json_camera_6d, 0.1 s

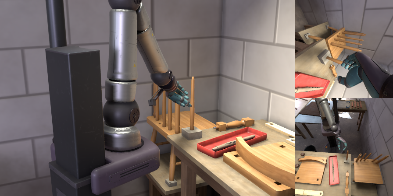R 163 25 1419, 77 53 36, -35 -12 93, 33, tips 15 23 124, 21 71 125, 4 71 126, -13 71 122, -27 73 109. Base. Camera 595, -1 -96 -27
{"arm": {"position": [0.163, 0.025, 1.419], "rotation": [-0.534, 0.840, -0.097, -0.354, -0.118, 0.928], "gripper": 0.033, "thumb": [0.015, 0.023, 0.124], "index": [0.021, 0.071, 0.125], "middle": [0.004, 0.071, 0.126], "ring": [-0.013, 0.071, 0.122], "little": [-0.027, 0.073, 0.109]}, "base": [0.000, 0.000, 0.000]}

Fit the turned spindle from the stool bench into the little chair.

{"arm": {"position": [0.153, 0.024, 1.429], "rotation": [-0.456, 0.890, -0.026, -0.316, -0.135, 0.939], "gripper": 0.034, "thumb": [0.015, 0.022, 0.124], "index": [0.021, 0.071, 0.125], "middle": [0.004, 0.071, 0.126], "ring": [-0.013, 0.071, 0.122], "little": [-0.027, 0.073, 0.109]}, "base": [0.000, 0.000, 0.000]}
